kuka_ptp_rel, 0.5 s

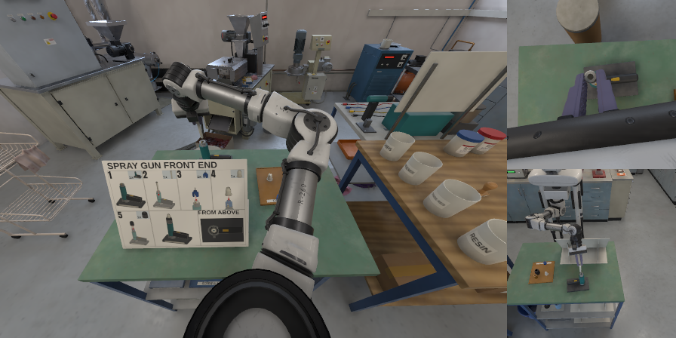R joints 24 106 -81 91 79 -79 57, 842 248 260, 54 14 -83, 25 -97 0, 14. Torso joints 658. Base. Camera 251 4 593, 71 3 -71, 4 -100 0

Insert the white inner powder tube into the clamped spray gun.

PTP_REL {A1 -0.84, A2 -0.40, A3 -0.47, A4 -0.59, A5 -0.56, A6 0.19, A7 0.19}
GRIP(0.0)
